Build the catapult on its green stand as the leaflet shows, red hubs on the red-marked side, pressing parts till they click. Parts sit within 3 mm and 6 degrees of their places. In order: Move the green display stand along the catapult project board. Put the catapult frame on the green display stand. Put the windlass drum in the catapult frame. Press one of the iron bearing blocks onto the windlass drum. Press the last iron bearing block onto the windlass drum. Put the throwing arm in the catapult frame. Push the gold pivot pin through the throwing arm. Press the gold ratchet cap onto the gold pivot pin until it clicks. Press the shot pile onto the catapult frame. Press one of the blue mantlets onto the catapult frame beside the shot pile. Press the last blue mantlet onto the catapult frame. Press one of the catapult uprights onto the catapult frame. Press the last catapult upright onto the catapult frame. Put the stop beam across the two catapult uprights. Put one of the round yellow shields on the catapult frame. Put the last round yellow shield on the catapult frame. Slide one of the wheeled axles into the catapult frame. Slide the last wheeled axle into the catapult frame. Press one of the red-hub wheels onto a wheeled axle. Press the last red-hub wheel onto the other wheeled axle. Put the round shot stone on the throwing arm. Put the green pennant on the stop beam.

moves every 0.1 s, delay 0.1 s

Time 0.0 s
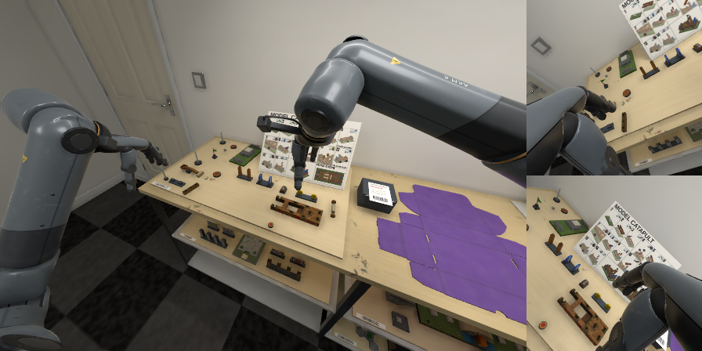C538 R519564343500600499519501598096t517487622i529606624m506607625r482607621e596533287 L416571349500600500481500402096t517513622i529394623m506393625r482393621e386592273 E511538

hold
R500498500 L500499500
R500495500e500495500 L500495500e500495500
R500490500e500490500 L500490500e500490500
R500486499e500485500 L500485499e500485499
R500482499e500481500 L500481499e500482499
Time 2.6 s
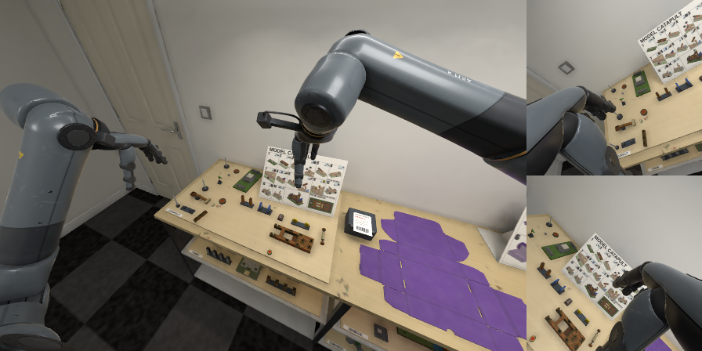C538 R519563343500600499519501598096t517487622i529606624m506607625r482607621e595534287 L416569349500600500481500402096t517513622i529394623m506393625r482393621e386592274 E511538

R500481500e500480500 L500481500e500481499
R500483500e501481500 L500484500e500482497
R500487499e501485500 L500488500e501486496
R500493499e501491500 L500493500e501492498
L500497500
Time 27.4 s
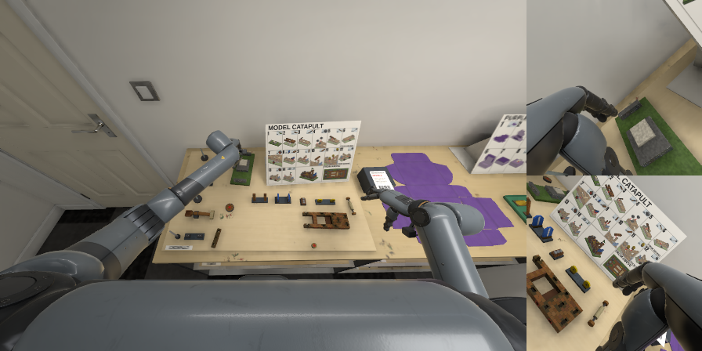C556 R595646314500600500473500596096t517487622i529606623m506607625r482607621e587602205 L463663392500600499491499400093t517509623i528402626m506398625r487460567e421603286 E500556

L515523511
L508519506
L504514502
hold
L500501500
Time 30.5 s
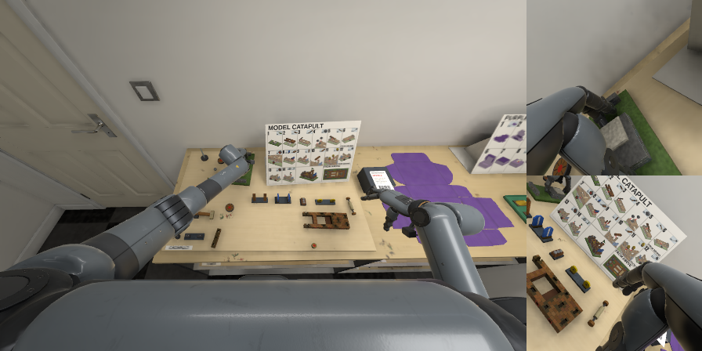C556 R595646314500600500473500596096t517487622i529606623m506607625r482607621e587602205 L467681396501600501493501400075t517498624i529398625m506414625r487460567e438602292 E500556

L500493499t501468497i499516503m500514497
Lt502468496i499515503m500516497r500500497
Lt502477495i500509501m500515497r500500497
Lt502477494i500507498r500500497
L499503501t502476494i500507498m500517497r500500497
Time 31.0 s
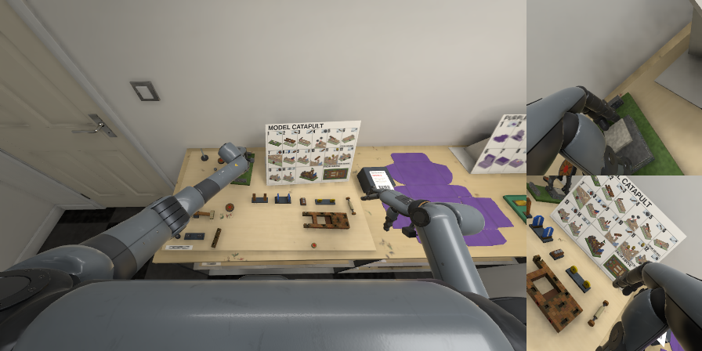C556 R595646315500600500473500596096t517487622i529606623m506607625r482607621e587602206 L467679396501600501492501400052t517484624i527413628m506416624r487460562e436602291 E500556

L499509501t502475494i500507499r500500497
L499515501
L499516499t501485499i500499501m500507500r500500501
L499516499t500508502i501489500m500490502r500500505
Lt501523500i501485499m500479501r500501506
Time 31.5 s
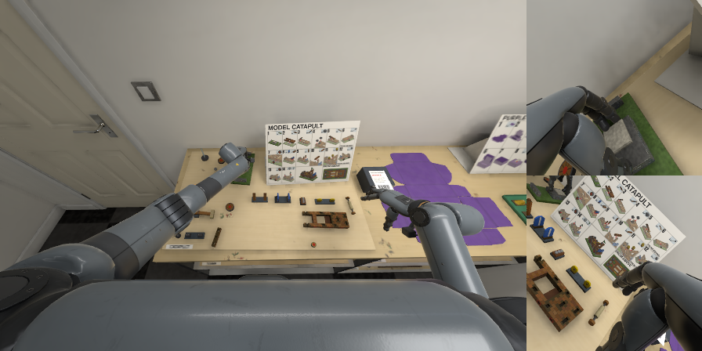C555 R595646315500600500473500596096t517487622i529606623m506607625r482607621e587603207 L467679398501600502492502400053t516485624i527414627m506417624r487460560e438601294 E500556

Lt501524499i502483497m500477500r500500505
L497516497500499500500t502529495
Lt503528493m500495499
Lt504524492r500500501
Lt504519493
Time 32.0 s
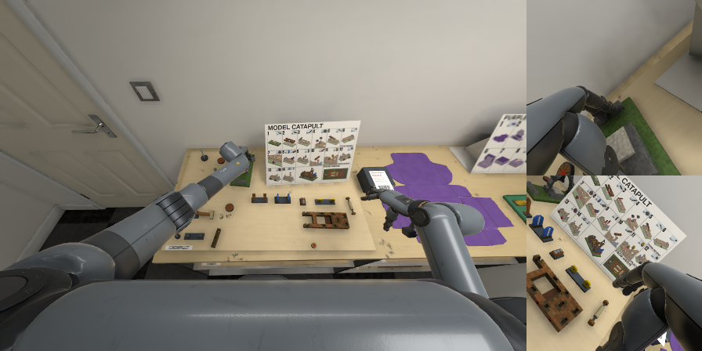C555 R595646315500600500473500596096t517487622i529606623m506607625r482607621e587602206 L468680398501600501493501400096t517513622i529393623m506395625r487460566e439601294 E500556

Lt500498501i500504502
L497506500t499488505i499506502m500503500
L497495499i500505502m500502500
L497484499t499482505i499509503m500507501r500499498
L499481500t500471505i499516504m500515501r500500497
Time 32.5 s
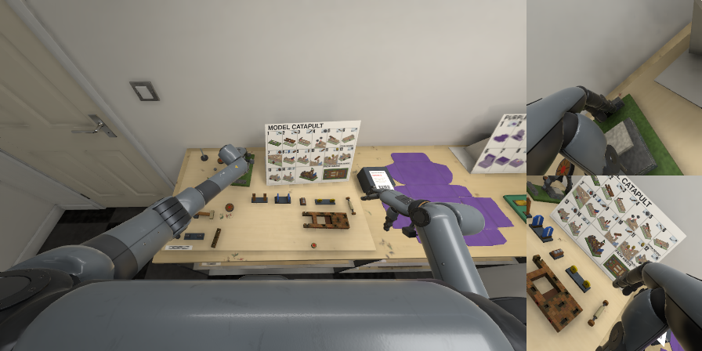C556 R595646314500600500473500596096t517487622i529606623m506607625r482607621e587602205 L467679396501600502493503400096t517511623i529395624m506397625r487460567e437603291 E500556

L499486500t499500500i500501501m500500499r500500501e491497502
L500494499t500509498m500495499r500500502
hold
hold
hold
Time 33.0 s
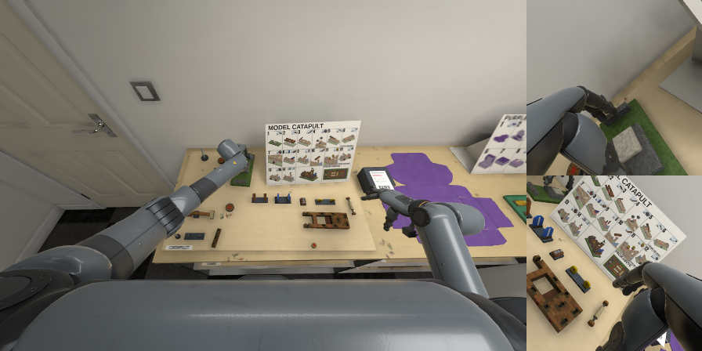C556 R595646315500600500473500596096t517487622i529606623m506607625r482607621e587602205 L467675396501600502493502400093t517508624i529398625m506398625r487460567e433602291 E500556

L501508497
L501516494
L500518495
L500515498
L501512500
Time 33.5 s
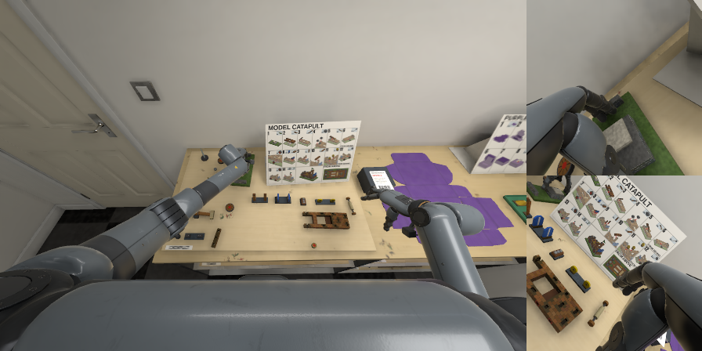C556 R595646315500600500473500596096t517487622i529606623m506607625r482607621e587602205 L467681395501600501493501400094t517509623i529398625m506398624r487459567e435603290 E500556

L500509500
L500504500
hold
hold
Lt500496500i500503500m500503500
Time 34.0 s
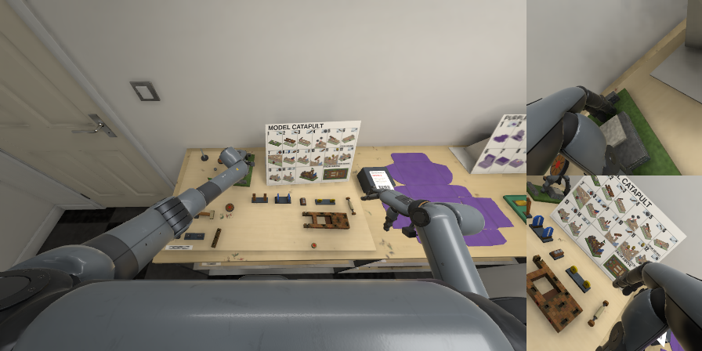C556 R595646315500600500473500596096t517487622i529606623m506607625r482607621e587602206 L467683395501600502493502400095t517509623i529398625m506398624r487459567e438603291 E500556

Lt500494500i499506500m500506500
Lt500494500
L499498499t500494500i500505500m500506500
L499494499t500494500i500505500m500506500
L500490501t500494500i500505500m500506500
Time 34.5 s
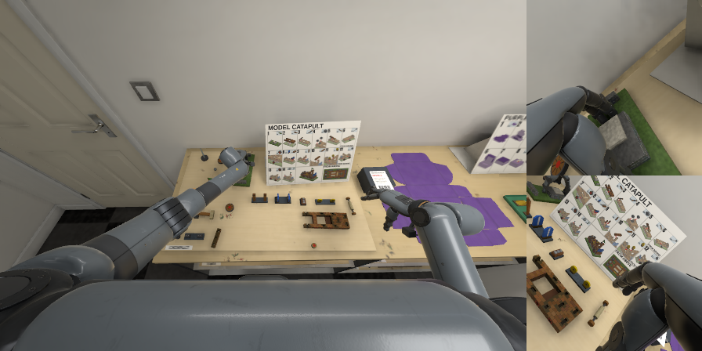C556 R595646314500600500473500596096t517487622i529606623m506607625r482607621e587602205 L467683394501600502493502400080t517501623i528405625m506404624r487459567e437603291 E500556

L500489501t500493500i500505500m500506500
L500493500t500494500i500505500m500505500
Lt500499500i500505500m500505500
Li500505500m500505500
Li500505500m500505500
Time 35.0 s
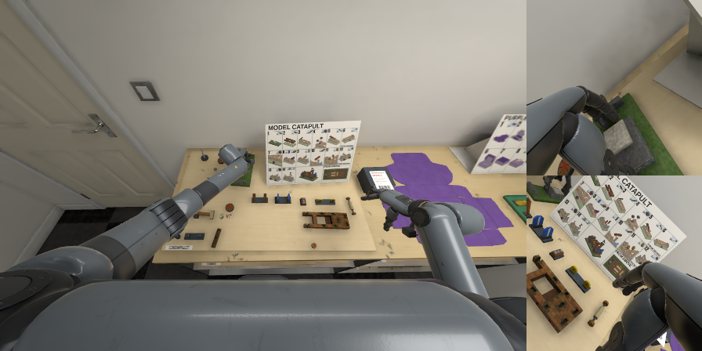C556 R595646315500600500473500596096t517487622i529606623m506607625r482607621e587602205 L467679395501600502493502400065t517495623i527413625m506412624r487459567e435603290 E500556

L500500500i500505500m500505500
L500501500i500505500m500505500
L500507499t500498500i500501500m500500501
L500513499t500492500i500502500m500501500r500500499
L499512498499499501500t500497501i500496501m500496500
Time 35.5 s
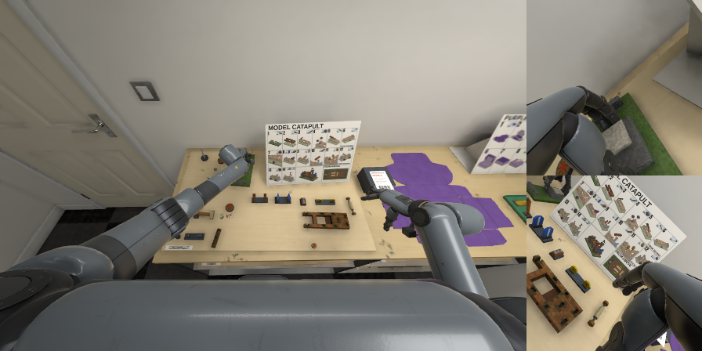C556 R595646315500600500473500596096t517487622i529606623m506607625r482607621e587602205 L468681395501600502493502400065t517497623i527417625m506416625r487459567e436603290 E500556

Lt500507501i501488501m500488500
L499504500500500500500t501513500i502482499m500482500
Lt500514499m500484500r500500501
L499500499i501492498m500488499
Lt500503499m500493499
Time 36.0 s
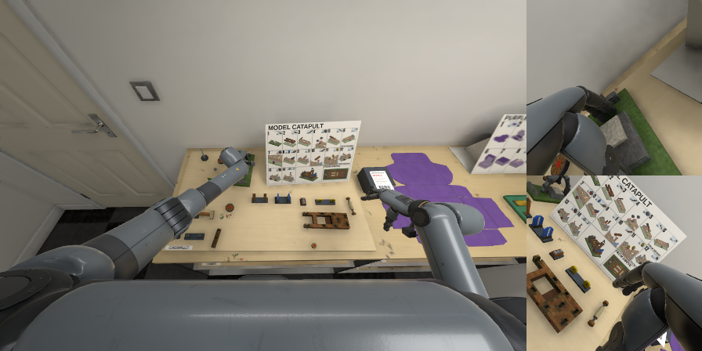C556 R595646314500600500473500596096t517487622i529606623m506607625r482607621e587602205 L467683395501600501493502400096t517510623i529397624m506397625r487460567e438603291 E500556

Li500499500m500498500
Lm500501500
hold
Lm500502500
hold
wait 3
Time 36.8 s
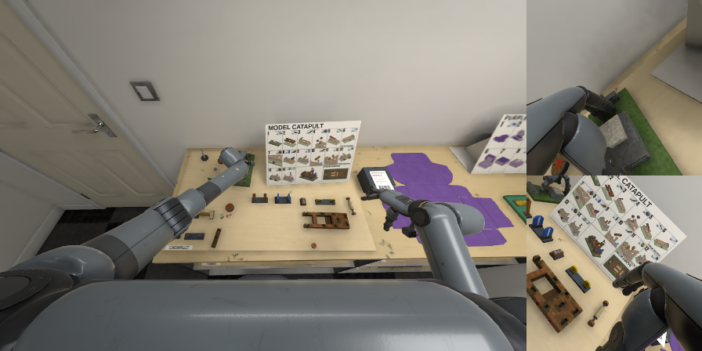C556 R595646314500600500473500596096t517487622i529606623m506607625r482607621e587602205 L467683394501600501493501400096t517511622i529396624m506395624r487459567e437603291 E500556

hold
L500498500t500498501i500502501m500503500
L500487500
L500477500
L499479500
L499488500
L500494500
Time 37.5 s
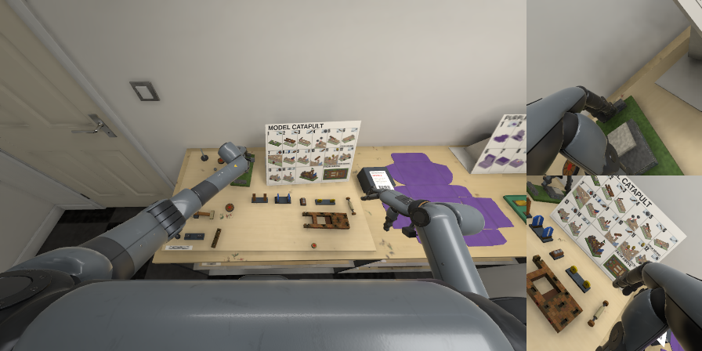C556 R595646314500600500473500596096t517487622i529606623m506607625r482607621e587602205 L467676395501600502493502400095t517509623i529398625m506398624r487459567e433604289 E500556

hold
hold
hold
L500509500
L500518500
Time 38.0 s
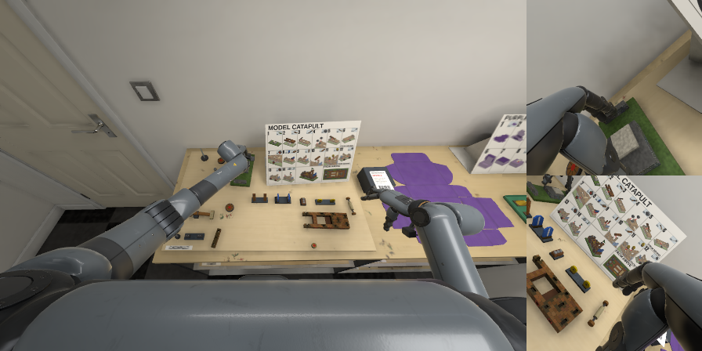C556 R595646314500600500473500596096t517487622i529606623m506607625r482607621e587602205 L467675395501600501493502400095t517509623i529398625m506398624r487459567e432604289 E500556

L500519500
L500515500
L500511500
L500508499
L500504499
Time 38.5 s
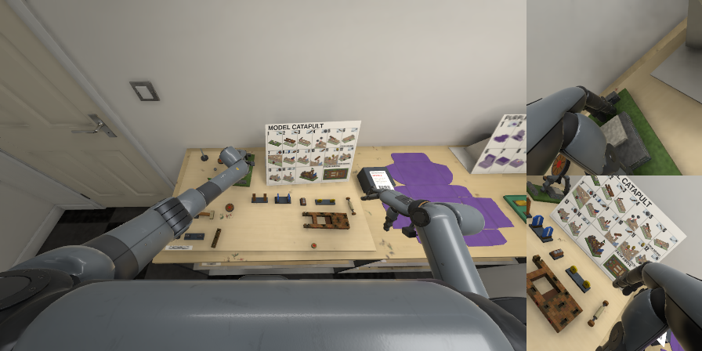C556 R595646314500600500473500596096t517487622i529606623m506607625r482607621e587602205 L467683395501600501493501400095t517509623i529398625m506398624r487459567e438603290 E500556

hold
Lm500500501
L499502500t500498501i500502500m500504501
Lt500495501i500505500m500506501
hold
L499498499i500504499
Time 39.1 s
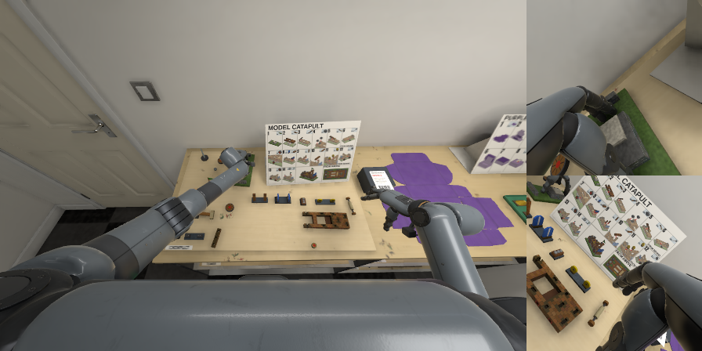C556 R595646315500600500473500596096t517487622i529606623m506607625r482607621e587602205 L467683395500600502493502400092t517508623i528401625m506398624r487459567e438603291 E500556

L499494499t500498500i500504500m500505500
L499490500i500505500m500504500
L500489500t500504499i499506500m500504500
L500493500t500505499m500505500
Li500505500m500505500
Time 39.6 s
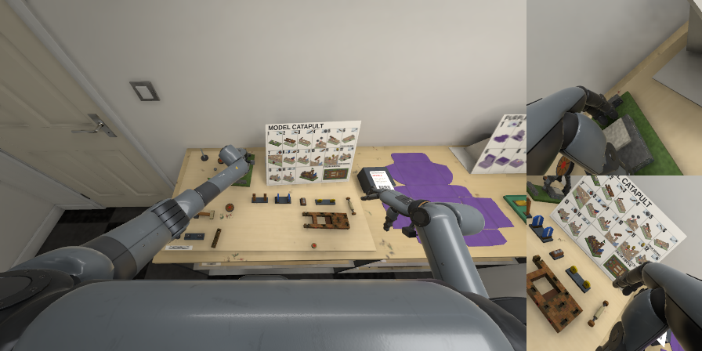C556 R595646314500600500473500596096t517487622i529606623m506607625r482607621e587602205 L467680394501600502493502400081t517504624i528408625m506405625r487459567e436604290 E500556

Li499506500m500505500
Lm500505500
Li499505500m500505500
Li500505500m500505500
Li500501500m500505500
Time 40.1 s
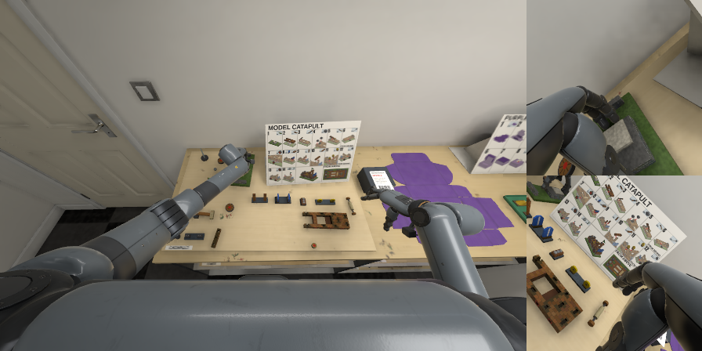C556 R595646314500600500473500596096t517487622i529606623m506607625r482607621e587602205 L467679395501600501493501400078t517509623i527416625m506413625r487459567e435604290 E500556

Lm500505500
Lt500497501i500501500m500501500
Lt500491502i500504500m500503499r500500499
Lr500500498
Lr500500497
Lt500497500i500503500m500502500
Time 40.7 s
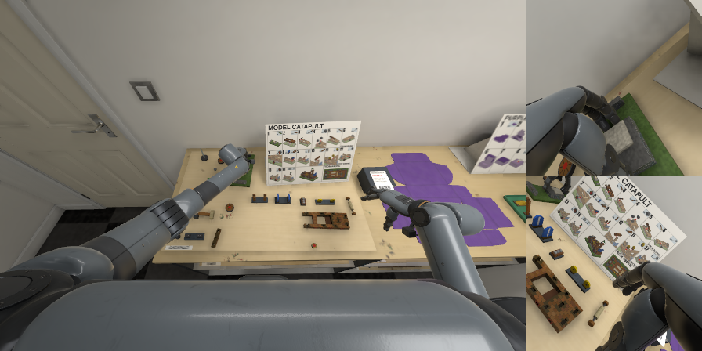C556 R595646314500600500473500596096t517487622i529606623m506607625r482607621e587602205 L467679395501600501493501400068t517502625i527419625m506418624r487459566e435604290 E500556

Lt500498500m500502500
Lt500498500i500503500m500502500r500500499
Li500503500m500503500
L500503499
L500509499t500498500i500503500
L500513499t500499500i500502500m500501500
L499511498t500498500i500501500m500501500
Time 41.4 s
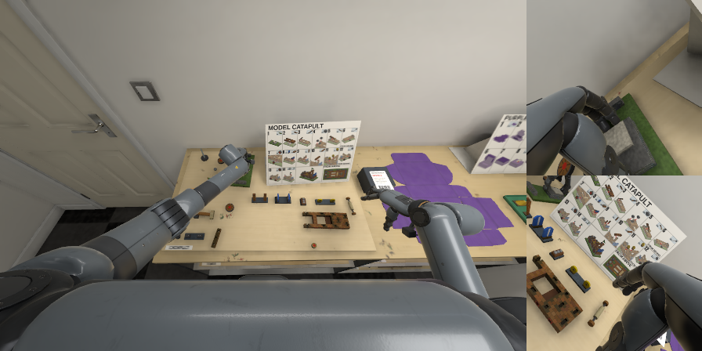C556 R595646315500600500473500596096t517487622i529606623m506607625r482607621e587602205 L467680395501600502493502400064t517500625i527420625m506420624r487459563e436603290 E500556

Lt500499501i500499500m500499500
L500502500t500499501
Lt500500501i500498500m500498500
Lt501500500i500498500m500498500
Lt501506499i501489500m500489500r500500501
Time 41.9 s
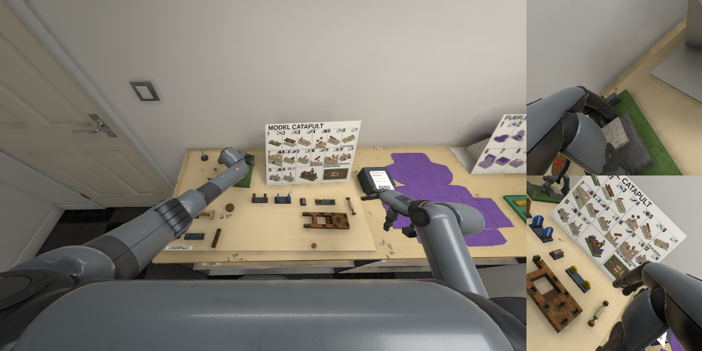C556 R595646314500600500473500596096t517487622i529606623m506607625r482607621e587602205 L467683394501600501493501400070t516504625i527418625m506417624r487459563e438603290 E500556

Lt501509498i502480500m500479500r500500502
Lt500509498i502484500m500481500
Lr500500502
Lt500502499i500497499
hold
